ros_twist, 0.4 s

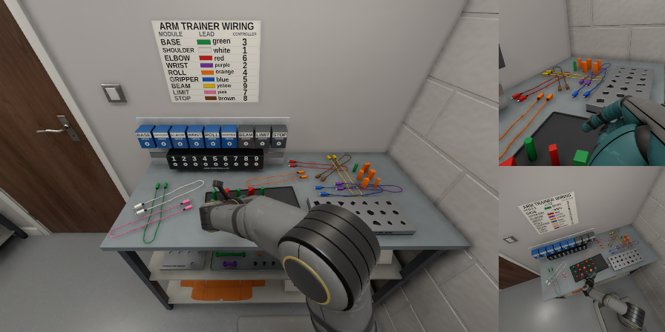R 479 153 149, 74 8 -67, 10 -99 0, 52, tips 13 -5 105, 13 83 105, 5 37 62. Base. Camera 25 159 667, 77 -1 -63, -1 -100 0

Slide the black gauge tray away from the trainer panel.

twist: {linear: {x: -0.023, y: 0.002, z: -0.102}, angular: {x: 0.00, y: 0.00, z: 0.00}}
gripper: {position: 0.024}
thumb: {thumb_x: 0.000, thumb_y: 0.039, thumb_z: 0.001}
index: {index_x: 0.000, index_y: -0.043, index_z: 0.000}
middle: {middle_x: 0.000, middle_y: 0.000, middle_z: 0.000}
cmd_vel: {linear: {x: 0.000, y: 0.000}, angular: {z: 0.000}}
